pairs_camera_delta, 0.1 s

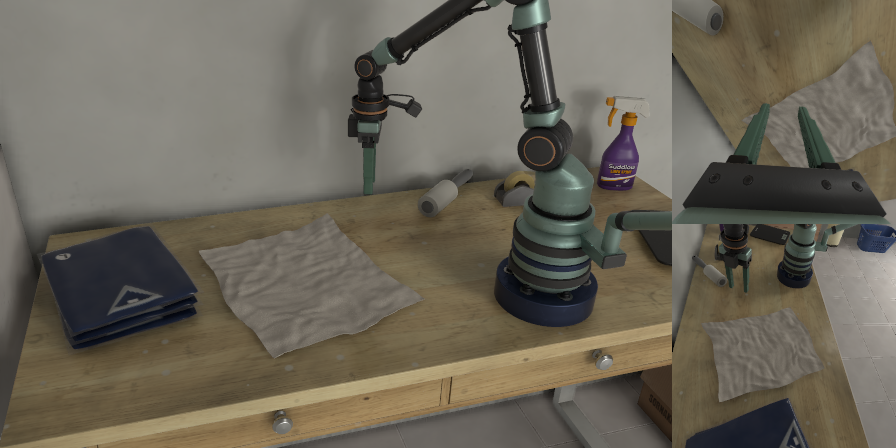R 66 -83 1293, 1 87 49, -14 49 -86, 42. Camera 718, -1 -87 -50

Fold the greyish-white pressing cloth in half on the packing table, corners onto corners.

position x=-19 y=+4 z=+28 rotation rx=+0.6 ry=+7.6 rz=+4.9
